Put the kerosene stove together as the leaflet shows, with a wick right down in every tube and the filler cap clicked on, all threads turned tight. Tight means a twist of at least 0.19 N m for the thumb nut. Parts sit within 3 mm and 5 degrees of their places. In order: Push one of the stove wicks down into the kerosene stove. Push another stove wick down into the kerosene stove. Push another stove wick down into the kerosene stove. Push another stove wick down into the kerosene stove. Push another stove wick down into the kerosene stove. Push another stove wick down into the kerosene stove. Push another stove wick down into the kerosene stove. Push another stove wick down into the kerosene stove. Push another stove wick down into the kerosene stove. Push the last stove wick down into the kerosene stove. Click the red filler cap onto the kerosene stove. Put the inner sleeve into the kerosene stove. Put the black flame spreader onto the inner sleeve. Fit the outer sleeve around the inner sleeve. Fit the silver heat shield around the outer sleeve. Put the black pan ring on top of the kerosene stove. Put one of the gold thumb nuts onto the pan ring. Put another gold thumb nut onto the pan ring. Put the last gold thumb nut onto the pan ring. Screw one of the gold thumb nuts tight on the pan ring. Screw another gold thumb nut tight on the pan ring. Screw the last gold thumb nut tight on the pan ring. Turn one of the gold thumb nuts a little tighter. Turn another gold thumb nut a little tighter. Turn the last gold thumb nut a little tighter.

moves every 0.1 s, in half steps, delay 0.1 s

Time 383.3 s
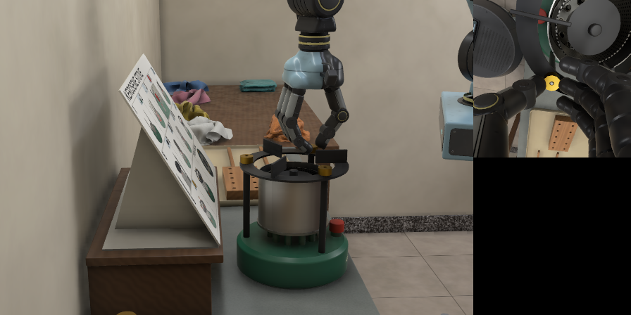C517 R535585563500600500401500489016t500480675i530517678m500519678r470518677e606437607

R500502500499586502500
R502502501499586502500
R502502501500588500500
R500502500500588500500
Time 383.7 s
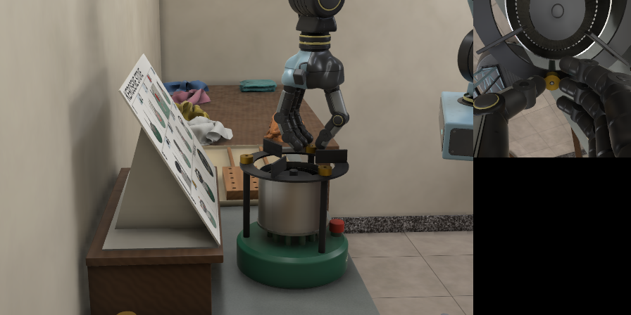C517 R535585563500600500414500551016t500480675i530517678m500519678r470518677e608436605

R500502500500586500500
R502502501502586501500
R502502501502588501500e511500479
R502502501500588500500i500499500m500496499r500499501
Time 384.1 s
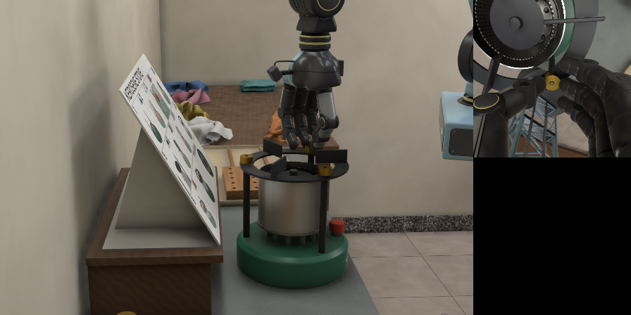C517 R535585563500600500463500593016t500480675i530517678m500519678r470518677e610436602

R502502501500586500500
R502502501500586500500
R502502501500586500500r500499500
R502502501500588500500
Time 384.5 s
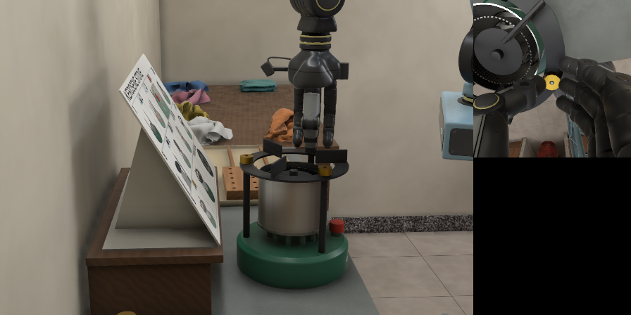C517 R535585563500600499526501596016t500480675i530517678m500519678r470517678e612436598

R502502501501586498500t500502500
R500500500501562498500t500501500m500499500
R500498500502532501500t500500499m500501500
R500496500502508501500t500500499i500501500r500501500
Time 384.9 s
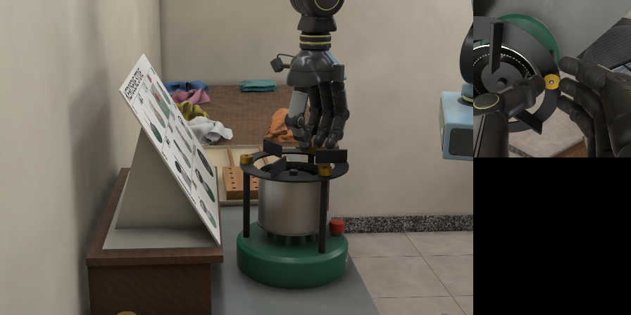C517 R535584563500600500571500570017t500479676i530517678m500519678r470517678e614437595

R500492503500494500500t500499500i500502500m500501500r500502500
R499494502500492500500t500498500m500502500
Rt500495500i500506500m500504500r500506500
Rt500493500i500508500m500506500r500507500
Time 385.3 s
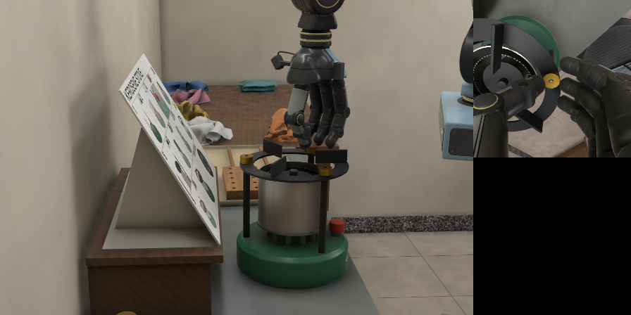C517 R535583564500600500570500571019t500478675i530518678m500521678r470519678e615436596

hold
R502498501500498500500t500497501
R500486500500478500500
R500470500500452500500r500501500
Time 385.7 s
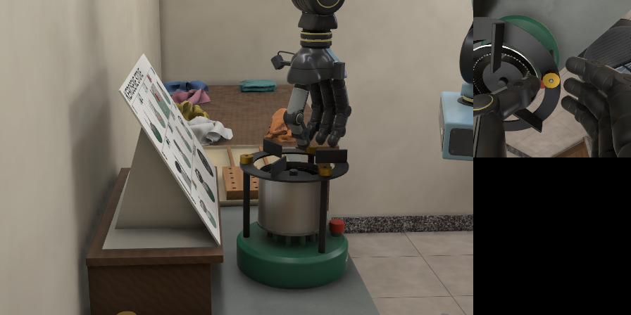C517 R535583563500600500568500573030t500472676i530526678m500526678r470525678e615436596

R496464499500430500500
R492466497500416500500
R485474491500412497500
R478488486501412498500
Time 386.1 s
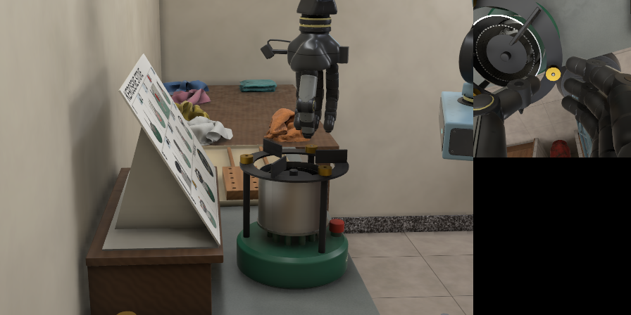C517 R534576563499600500521500598031t500472676i530526678m500526678r470526678e617435601

R473500482500414500500
R472502481500414500500
R471500482500414500500
R469500484498416499500
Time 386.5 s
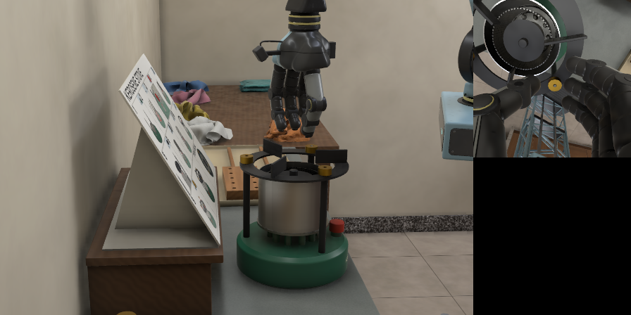C517 R528575559500600500458499591031t500472676i530526678m500526678r470526678e612436600

R471502482498416499500
R472502484500414500500
R472500484500412500500
R471500482500412500500
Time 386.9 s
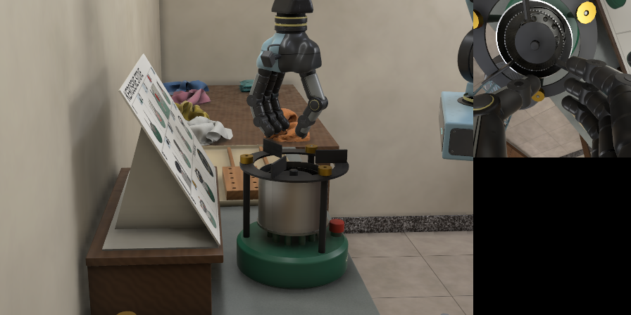C517 R522575555500600500412500547031t500472676i530526678m500526678r470526678e605438600

R471500482498412499500e471512498
R471502482498410499500
R472502481499410502500
R469500484499412502500
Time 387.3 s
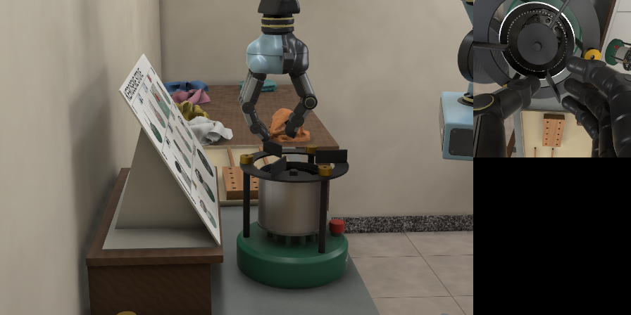C517 R515576550500600500403500474031t500472676i530526678m500526678r470526678e597442601

R471500482500412500500
R471500482500410500500
R469502481500410500500
R471502482500410500500
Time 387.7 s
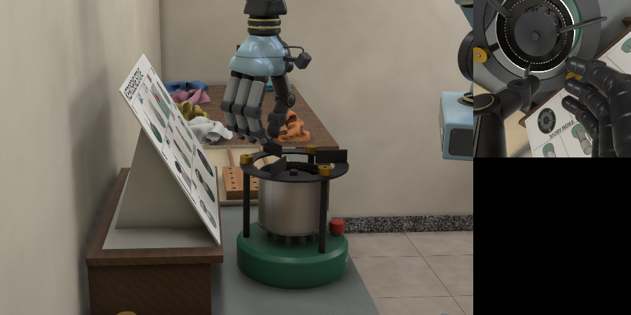C517 R509576547500600500434500425031t500472676i530526678m500526678r470526678e591444602

R469500481498410499500
R473500482498418499500
R477500487500430500500
R486502492499458502500
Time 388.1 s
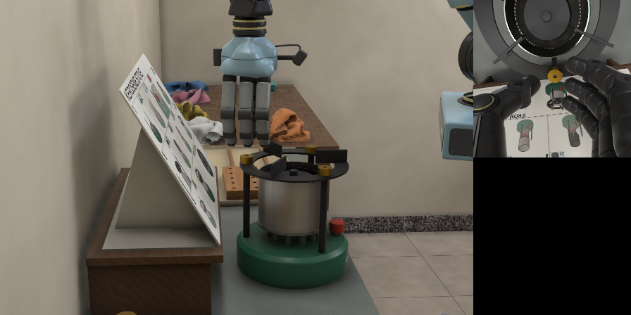C517 R503576543500600500491500400031t500472676i530526678m500526678r470526678e583448605

R495500496499484502500
hold
hold
R500518500500502500500
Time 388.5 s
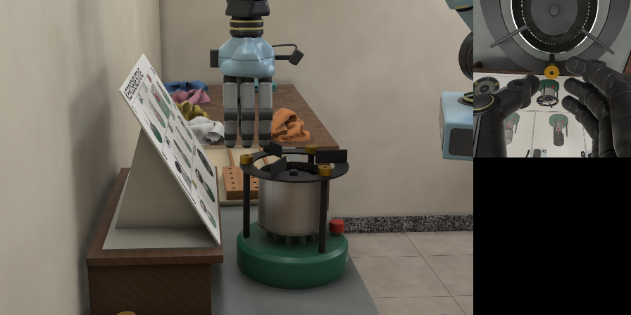C517 R502576542500600500505500400031t500472676i530526678m500526678r470526678e580449606

R502534501
R501540498
R501536498
R503528500
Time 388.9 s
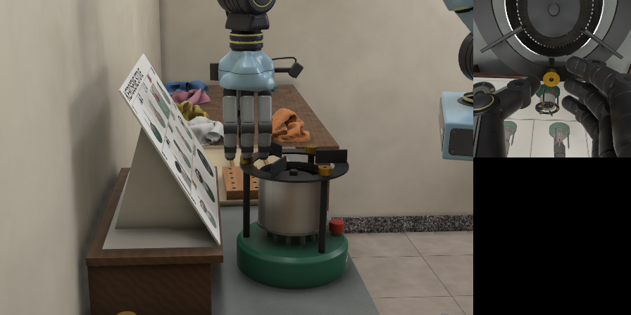C517 R502583542500600500504500400031t500472676i530526678m500526678r470526678e577452604

R502520501
R502510501
Rt500499500
hold
hold
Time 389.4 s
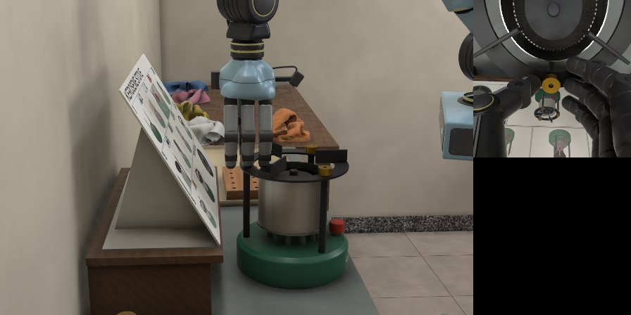C517 R503586542500600500504500400031t500472676i530526678m500526678r470526678e577452604

R500498500t500504500i500497500m500497500r500497500
R499492502t500505500i500496500m500495500r500496500
R499490502500502500500r500496500
R500494500500510500500t500505500i500496500m500495500r500496500
R500498500500540500500t500505500i500496500m500495500r500496500
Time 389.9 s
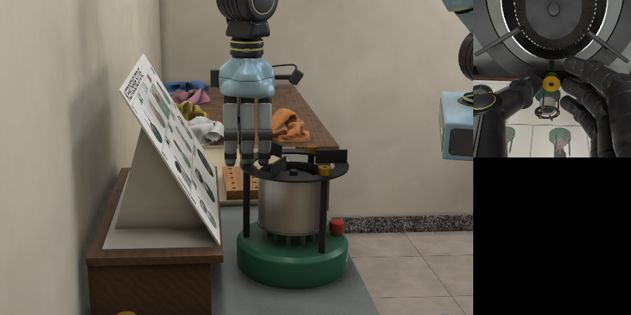C517 R502584542500600500503500400023t500476676i530523678m500522678r470523678e577452604

R500500500500570500500t500499500i500496500r500496500
R500500500500584500500t500501499i500501500m500499500r500501500
R500500500500588500500t500504498i500501500m500498499r500500499
R499500502500588500500t500509497i500499499m500497498r500499499
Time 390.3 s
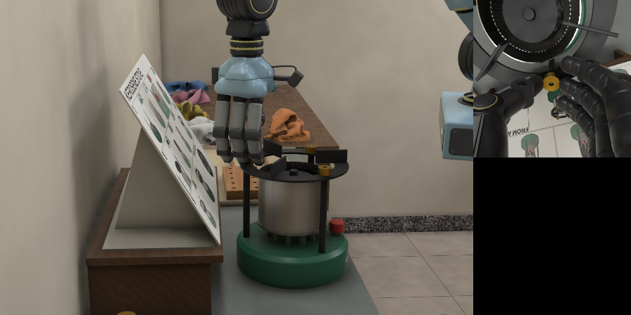C517 R502584542500600500461500408021t500476676i530519678m500520678r470519678e579451600

R500498500500588500500t500510497i500497499m500496498r500497499
R500498500500588500500
R498498499500588503500m500495499
R498500499500586503500
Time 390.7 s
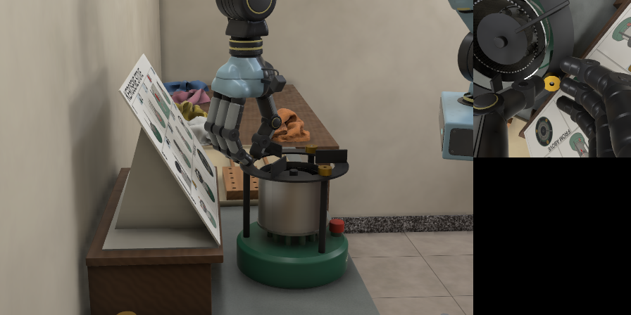C517 R502584543501600500412501452019t500478675i530518677m500520678r470518677e583451595

R497500500500586500500r500499500
R497500500500588500500i500499500m500494498
R497500500502588501500
R499498502502588501500
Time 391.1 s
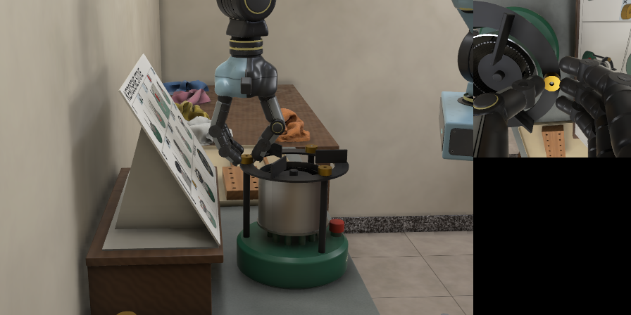C517 R503584543500600500401501515019t500478676i530517677m500520678r470517677e586451589

R499500502500588500500
R499500502499586502500r500499500
R499500502500586503500
R499500502502588501500m500493498
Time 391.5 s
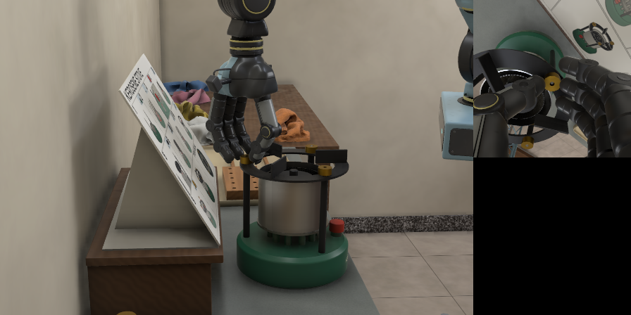C517 R503584543500600499431501572019t500479675i530517677m500520678r470516677e589451584

R499500502500588500500e518506463
R499498502500588500500
R500498503502588501500
R500500503502586501500
